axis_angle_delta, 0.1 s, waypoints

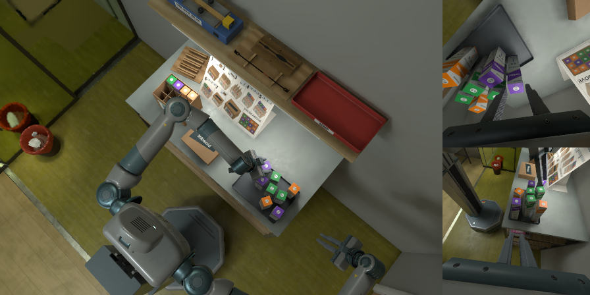R 525 -508 262, -2 57 -82, 100 4 0, 16. L 628 -120 180, 44 -22 -87, 45 89 0, 51. Base. Camera 275 -261 1723, 17 22 -96, 68 -74 -5

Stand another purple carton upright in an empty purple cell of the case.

right position: 0.0 0.0 0.0; rotation: 0.15 -0.03 0.99 0.7
left position: 0.0 0.0 -0.6; rotation: 0.00 -0.90 -0.43 0.1
base: 0.0 0.0 0.0
